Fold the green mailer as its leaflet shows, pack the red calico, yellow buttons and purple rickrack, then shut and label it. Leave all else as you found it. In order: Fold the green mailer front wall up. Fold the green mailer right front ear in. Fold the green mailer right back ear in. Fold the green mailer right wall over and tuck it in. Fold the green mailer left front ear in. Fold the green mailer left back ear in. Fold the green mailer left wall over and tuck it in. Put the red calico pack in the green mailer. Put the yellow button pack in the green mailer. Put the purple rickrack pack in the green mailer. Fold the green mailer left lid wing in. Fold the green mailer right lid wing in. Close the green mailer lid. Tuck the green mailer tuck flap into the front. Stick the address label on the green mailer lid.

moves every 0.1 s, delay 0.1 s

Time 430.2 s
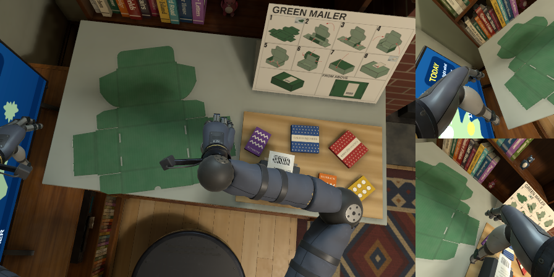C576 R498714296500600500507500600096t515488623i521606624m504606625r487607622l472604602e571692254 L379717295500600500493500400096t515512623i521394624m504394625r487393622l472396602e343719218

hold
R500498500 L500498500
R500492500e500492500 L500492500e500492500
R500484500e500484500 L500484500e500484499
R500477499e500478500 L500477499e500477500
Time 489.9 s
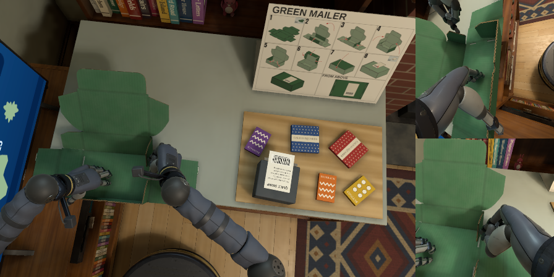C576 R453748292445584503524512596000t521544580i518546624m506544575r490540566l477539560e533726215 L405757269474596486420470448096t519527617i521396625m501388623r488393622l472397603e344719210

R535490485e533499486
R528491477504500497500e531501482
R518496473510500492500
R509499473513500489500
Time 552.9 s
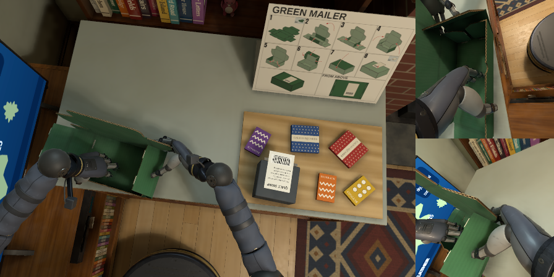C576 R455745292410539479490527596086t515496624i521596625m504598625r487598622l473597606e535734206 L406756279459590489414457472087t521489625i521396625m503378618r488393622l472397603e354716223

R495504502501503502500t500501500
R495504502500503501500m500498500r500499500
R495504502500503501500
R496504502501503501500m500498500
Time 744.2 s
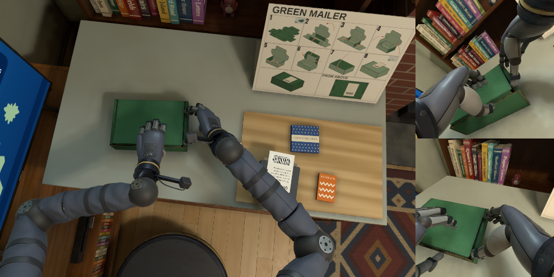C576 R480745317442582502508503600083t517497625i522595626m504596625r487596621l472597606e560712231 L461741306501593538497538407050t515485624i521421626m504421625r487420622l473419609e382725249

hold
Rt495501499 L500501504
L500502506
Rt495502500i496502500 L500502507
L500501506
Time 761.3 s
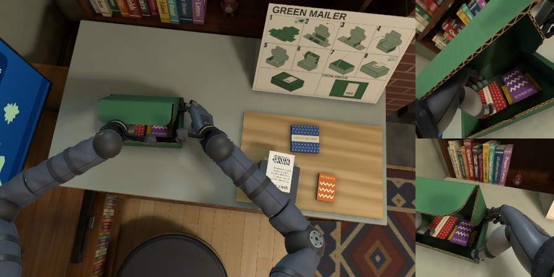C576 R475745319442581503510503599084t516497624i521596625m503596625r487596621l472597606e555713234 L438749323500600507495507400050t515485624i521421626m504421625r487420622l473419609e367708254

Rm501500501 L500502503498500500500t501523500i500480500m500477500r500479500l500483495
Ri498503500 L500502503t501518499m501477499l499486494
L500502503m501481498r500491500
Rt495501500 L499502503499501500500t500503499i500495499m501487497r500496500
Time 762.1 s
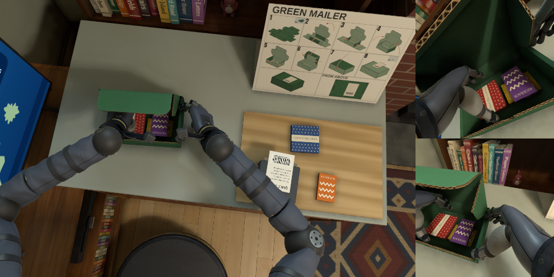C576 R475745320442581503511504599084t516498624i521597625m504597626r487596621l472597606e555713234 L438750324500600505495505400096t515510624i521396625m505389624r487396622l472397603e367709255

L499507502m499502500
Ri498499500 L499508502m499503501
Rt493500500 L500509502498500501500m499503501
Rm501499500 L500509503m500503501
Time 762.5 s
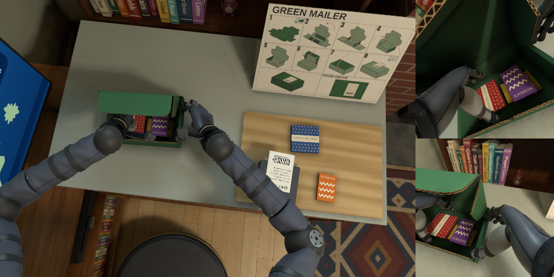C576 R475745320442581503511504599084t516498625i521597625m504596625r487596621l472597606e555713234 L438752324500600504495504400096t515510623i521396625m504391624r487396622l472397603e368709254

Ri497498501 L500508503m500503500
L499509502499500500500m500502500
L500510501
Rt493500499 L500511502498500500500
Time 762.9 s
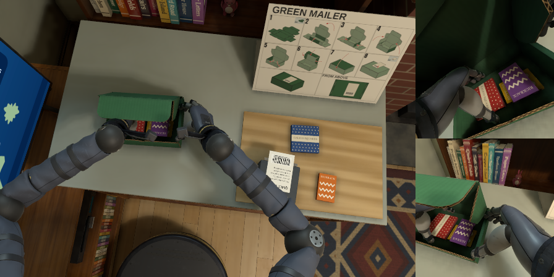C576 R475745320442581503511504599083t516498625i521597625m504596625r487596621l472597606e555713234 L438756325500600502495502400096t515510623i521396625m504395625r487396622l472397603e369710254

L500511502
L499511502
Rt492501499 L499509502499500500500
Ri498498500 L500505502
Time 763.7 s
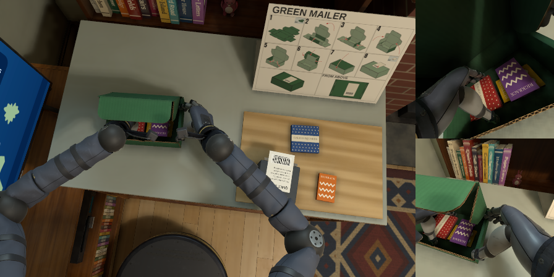C576 R475745320442581504511504599084t515497624i521597625m504596625r487596621l472597606e555713234 L437761325500600500495500400096t515510623i521396625m504395625r487396622l472397603e370712254

Rm502499500 L500502502500501500500t500485501i500512501m500513501r500511500l501509505
Rt493502500 L500502503i500512500m500512500r500511500l501510505
L500502503500501500500t500498501i500499500m500499500r500499500l500502501
Ri498496500 L500502503t499490502i499500501m500499500r501500500
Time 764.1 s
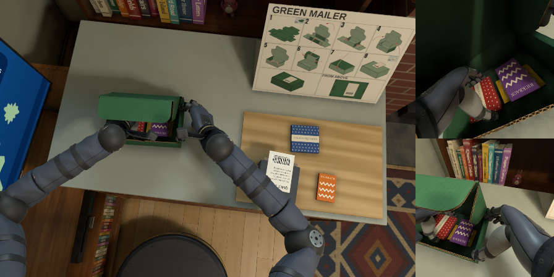C576 R475745320442581503511504599085t515497623i521597625m504596625r487596621l472597606e555713234 L437761326500600500494500400086t516504624i521404625m504403626r487403622l473406607e370712254

Lt499482502i499504502m501500500r501501500
Rt492502500 Lt500480502i499508502m501503500r501501500
Rm501499500 Lt500482501i500509501m500505500r500503500
Rt492503501 L501502501
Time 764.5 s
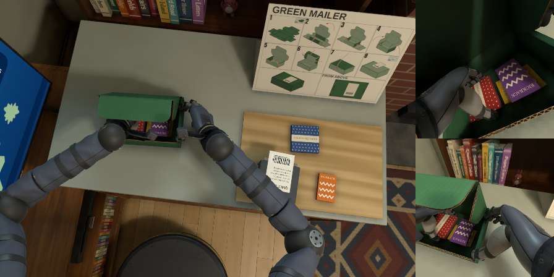C576 R475745320442581503511504599084t515497624i521597625m504596625r487596621l472597606e555713234 L437761326500600500493500400085t515502625i521402626m504401625r488401621l472405607e370712254

Ri497495501 L502501501
Rm501499500 L503501501r500504501
L504501500
L505501500
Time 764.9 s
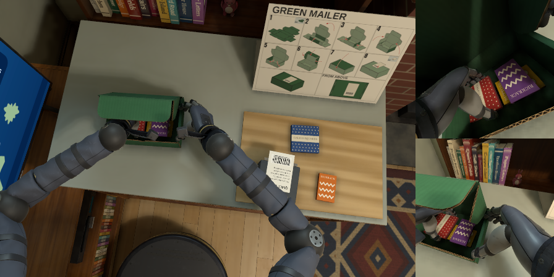C576 R475745320442581503511504599083t515497625i521596625m504596625r487596621l472597606e555713234 L438761326500600500493500400085t515502625i521402626m504402625r487401621l472405607e371712254

Rt493503499 L506501500
L505501501
L505501501
Ri498495501
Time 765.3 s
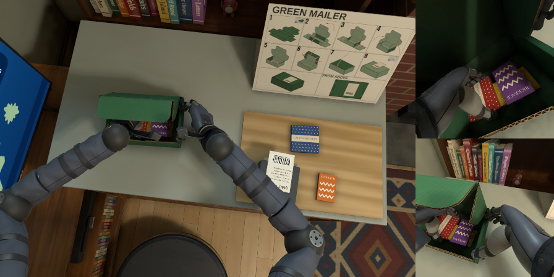C576 R475745320442581503511504599084t515497624i521596625m504596625r487596621l472597606e555713234 L440761326500600500493500400085t515502625i521402626m504402625r487401622l472405607e372712255

L502501501
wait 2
Lt501484501r500503500
Lt500492501i500504501m500502500r500501500
Rt493504500i498494501 L500501502t500501500i500499500m500499500r500499500
L500500502t500502500i500498500m500498500r500498500l500499499
Rm501500501 L500498502t500502500i500498500m500497500r500497500l500497499
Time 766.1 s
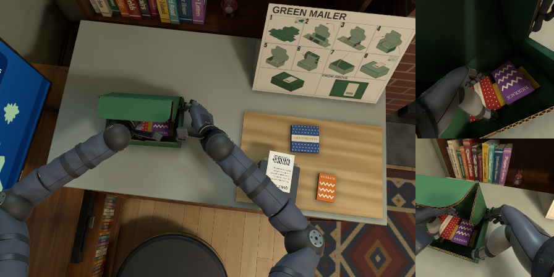C576 R475745320442581503511504599084t515497624i521596625m504596625r487596621l472597606e555713234 L441761326500600500493500400088t515504625i521401626m504401625r487401621l472405607e373712255

Rt494504500 L500495501t500501500i500498500
L500492501t500501500m500498500
L500491501m500498500
Rm501500500 L500492500m500499500
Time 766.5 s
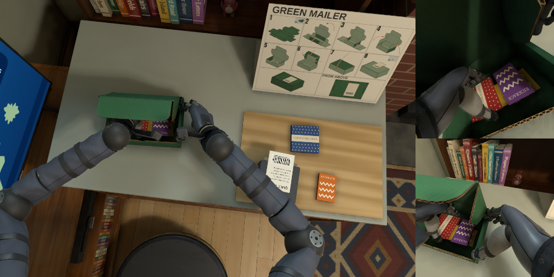C576 R475745320442581503511504599084t515497624i521596626m504596626r487596621l472597606e555713234 L441759326500600500493500400092t515505624i521399625m504399625r487398621l473404606e373712255

Rt494505500 L500495500
Ri498494500
hold
hold
L500499501t500496500i500504500m500503500r501505500l500504502
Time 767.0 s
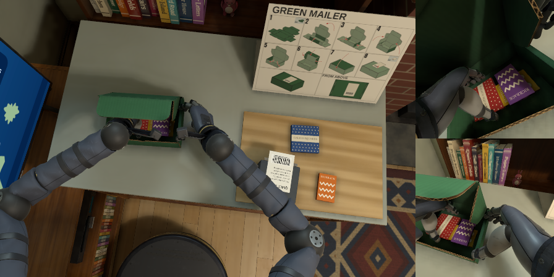C576 R475745320442581503511504599083t515497624i521596625m504596625r487596621l472597606e555713234 L441757326500600500493500400092t515506624i521399625m504399626r487398621l473403606e372711256

L500498501501500500500t500488500i500512500m500511500r501512500l500511503
L500497500m500511500r500512500l500511503e496496501
Ri498495501 L500497500502500500500t500490500i500510500m500511500r500512500l500508501
L500496500t500489500i500511500m500512500r500512500l499500499
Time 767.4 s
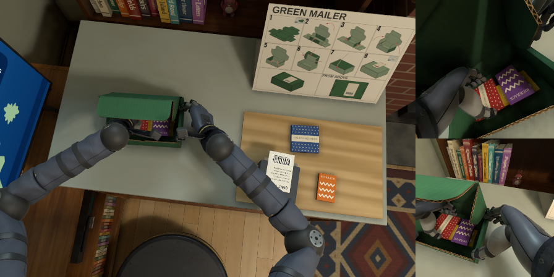C576 R475745320442581503511504599083t515497624i521596625m504596625r487596621l472597606e555713234 L441755326500600502494502400071t515495625i521410626m504409626r488410621l473416611e372710256

L500496500501500500500t500497500i500501500m500500499r500504500l499496498
L500494500501500500500t501486499i500506500m500503499r500503500l499497498
Rt494505500 L500494500501500500500t500497500i500504500m500505500r500503500l499496498
L500493500502500500500i500504500m500505500l499496498
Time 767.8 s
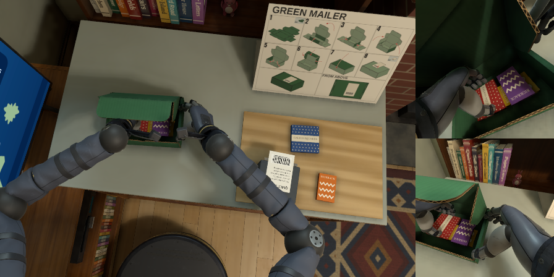C576 R475745320442581503511504599083t515497624i521596625m504596625r487596621l472597606e555713234 L441753325500600504494504400055t515485624i521417626m504414625r488417621l474418611e371710256

Rt494506500 L500493500i500503499m500505500l499496498
Li500501500l499500499
Li500501500l500504499
Ri498495501 Ll499500498
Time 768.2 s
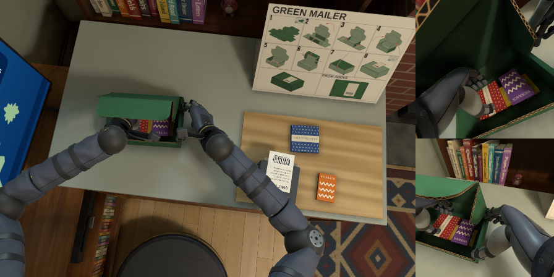C576 R475745320442581503511504599083t515497624i521596625m504596625r487596621l472597606e555713234 L441751325500600506494506400050t515485625i521421625m504420625r488420622l474419611e370709256

Ll499498498
L500500501
Rm500500499 L500497501501500500500
L500494500502500499500
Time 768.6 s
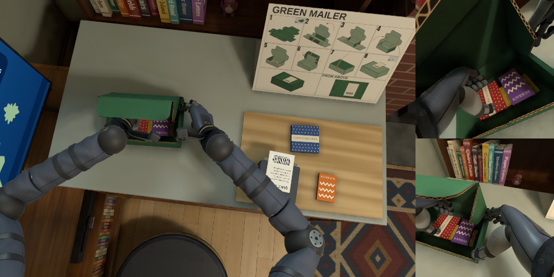C576 R475745320442581503511504599083t515498624i521596626m504596625r487596621l472597606e555713234 L441750325500600506494506400050t515485625i521421626m504421625r488420622l473418610e370709256

L499493498504500499500
L498493497507500500500
Rm500500501 L498492496509500500500
Ri499495500 L498492495509500499500
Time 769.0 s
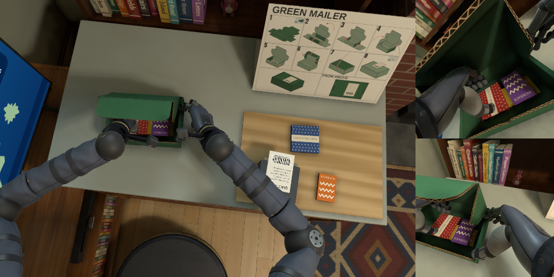C576 R475745320442581503511504599083t515498624i521596626m504596625r487596621l472597606e555713234 L440747324501599514494514401049t515485625i521421626m504421625r488420622l473418610e368709255

L498493494509500499500
L498493495510500500500m501499501
Rt494506501 L499493495510500500500
L498494495509500499500
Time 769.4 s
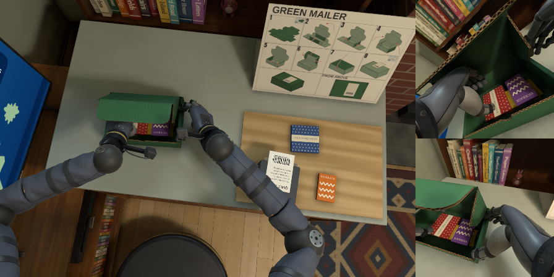C576 R475745320442581503511504599083t515498624i521596625m504596625r487596621l472597606e555713234 L440743322502596529494529404050t515485625i521421626m504421626r488420622l473418610e364711252

L499494495509500499500m500499500
L499495495509500500500
L500496494510500500500e494502494
Rt494505500 L500496495510500499500
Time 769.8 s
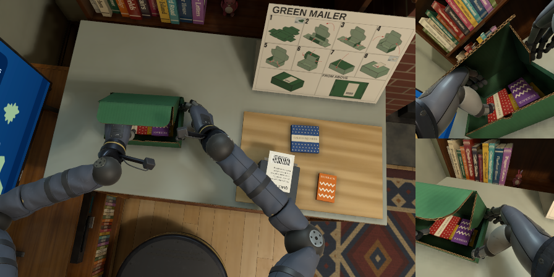C576 R475745320442581503511504599083t515498625i521596625m504596625r487596621l472597606e555713234 L439740320502592540494540408050t515485625i521421626m505420626r488420622l473418610e361713249

L500495495509501499500m500501500
Ri498496501 L500496495509500500500
L500495495510500500500
L500496495510500499500
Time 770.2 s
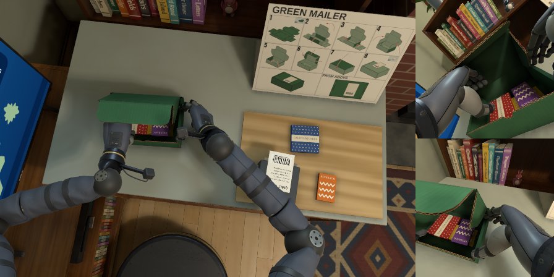C576 R475745320442581503511504599083t515498625i521596625m504596625r487596621l472597606e555713234 L439738317503584554494554416050t515485625i521421626m504421626r488420622l473418610e359714246

L499496495510500499500
L500497494509500499500
Rm500499499 L500498493509500499500
L499499492510500500500
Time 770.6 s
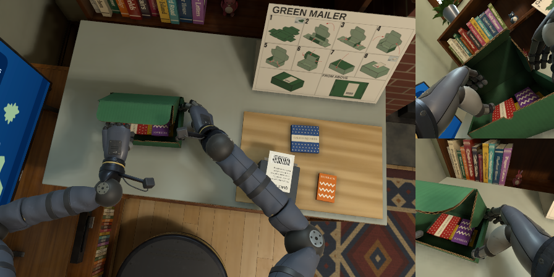C576 R475745320442581503511504599083t515498625i521596626m504596626r487596621l472597606e555713234 L439735315505575566495566425050t515485625i521421626m504421626r488420622l473418610e357717243

Rt494505499 L499499491510500500500
Rm500501500 L500499491509500499500e497505494
L500499492509500499500e498504495
L499500492510500500500e498505494
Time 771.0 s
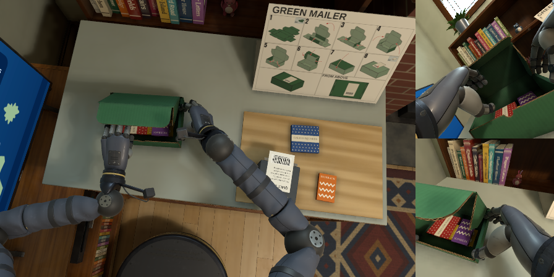C576 R475745320442581503511504599083t515498624i521596625m504596625r487596621l472597606e555713234 L439734311505565576496576435050t515485625i521421626m504421626r488420622l473418610e356720240

Rt494505500i499495500 L499505489510500500500
L499509486509500499500
L499514484509500499500
Rt494504501i499495501 L499516483509500499500
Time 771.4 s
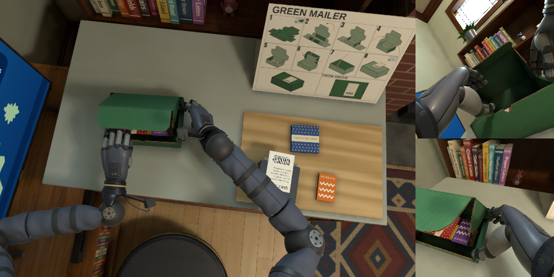C576 R475745320442581503511504599083t515498624i521596625m504596625r487596621l472597606e555713234 L438735306506553584496585447050t515485625i521421626m504421626r488420622l473418610e355723236

L499519481508500500500
L499520481505500500500
L500517480503500500500e501507492
L501509480
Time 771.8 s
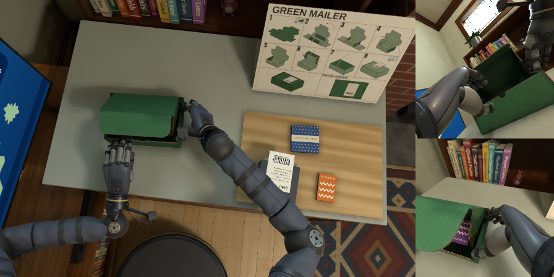C576 R475745320442581503511504599083t515498625i521596625m504596625r487596621l472597606e555713234 L438743297506545589497590456050t515485625i521421626m504421626r488420622l473418610e355728230

L504497478497500500500
Rt495504500 L506485479492500500500
L506475488488499501500
Ri499496501 L506469498485499501500e503493513
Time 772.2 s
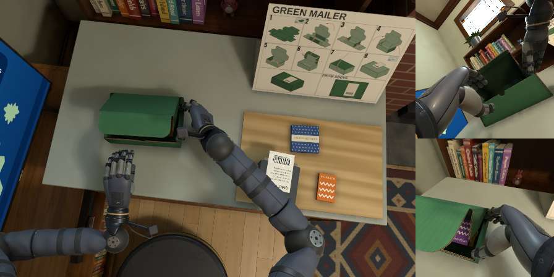C576 R475745320442581503511504599083t515498625i521596625m504596625r487596621l472597606e555713234 L439741289506548587497588452050t515485625i521421626m504421626r488420622l473418610e355729228

L507467503484500501500e506490519
L507467504485501501500e510491521
L506470503486500501500e512492521
L505475502488500501500
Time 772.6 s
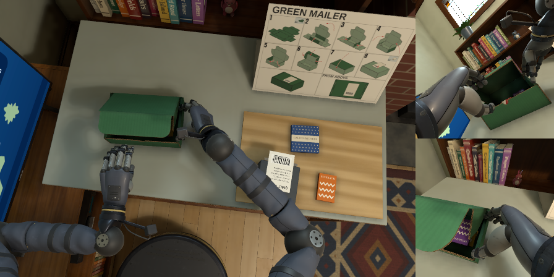C576 R475745320442581503511504599083t515498625i521596626m504596625r487596621l472597606e555713234 L442728288505566575496575434050t515486625i521421626m504421626r488420622l473418610e358726235

L503485502492500501500
hold
Ri498496500 L500500502500500500500
Rt495503500
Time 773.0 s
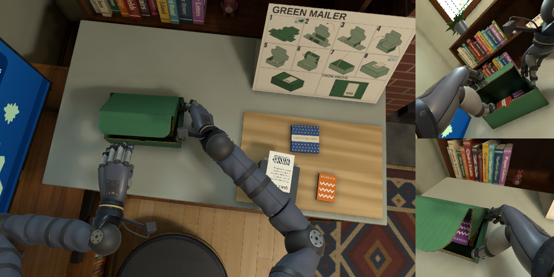C576 R475745320442581503511504599083t515498625i521596626m504596625r487596621l472597606e555713234 L443721288504575566495566425050t515486625i521421626m504421626r488420622l473418610e362724240

L500501502t500504500i500496500m500496500r500496500l500496500
L501497505496500500500t500512500i500488500m500488500r500488500l500490499
Ri498497500 L502494508493500500500t500520500i500480500m500480500r500480500l500484496
L504491510491500500500t500523498i500480499m500477499r500480500l500485494
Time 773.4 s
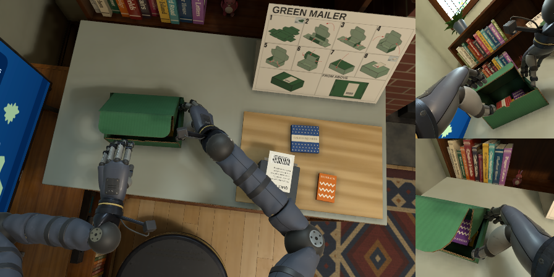C576 R475745320442581503510504599083t515498625i521596625m504596625r487596621l472597606e555713234 L443720289504577564495564423064t515492625i521413626m504414626r488413622l473411609e362724241

L503491510491500501500l499488494
L503491510490500501500i500493498r500493500l499493496
L503491511490500501500i500496499r500495500l499494497
L503491511490500501500r500497500
